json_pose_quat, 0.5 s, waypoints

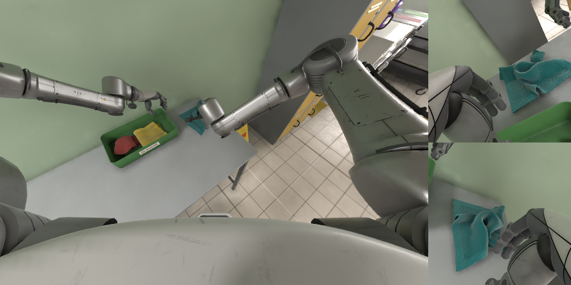R 604 44 932, 3 0 -100, 99 14 3, 38, tips 15 26 133, 25 79 135, 7 80 135, -11 80 132. L 685 296 942, 6 -5 -100, -71 70 -8, 44, tips 14 -21 134, 25 -81 135, 7 -81 135, -12 -82 132. Base. Head 0 57. Camera 126 2 1496, 54 0 -84, 0 -100 0
{"right": {"position": [0.604, 0.044, 0.932], "rotation": [0.011, 0.657, 0.754, 0.013], "gripper": 0.038, "thumb": [0.015, 0.026, 0.133], "index": [0.025, 0.079, 0.135], "middle": [0.007, 0.080, 0.135], "ring": [-0.011, 0.080, 0.132]}, "left": {"position": [0.685, 0.296, 0.942], "rotation": [0.017, -0.388, 0.921, -0.036], "gripper": 0.044, "thumb": [0.014, -0.021, 0.134], "index": [0.025, -0.081, 0.135], "middle": [0.007, -0.081, 0.135], "ring": [-0.012, -0.082, 0.132]}, "base": [0.000, 0.000, 0.000], "head": [0.001, 0.999]}

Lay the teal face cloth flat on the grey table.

{"right": {"position": [0.624, 0.064, 0.914], "rotation": [0.010, 0.594, 0.804, 0.016], "gripper": 0.041, "thumb": [0.014, 0.022, 0.134], "index": [0.024, 0.079, 0.135], "middle": [0.007, 0.079, 0.136]}, "left": {"position": [0.750, 0.229, 0.927], "rotation": [0.007, -0.356, 0.934, -0.019], "thumb": [0.014, -0.020, 0.134], "index": [0.025, -0.080, 0.135], "middle": [0.007, -0.080, 0.135], "ring": [-0.012, -0.081, 0.132]}, "head": [0.002, 0.998]}
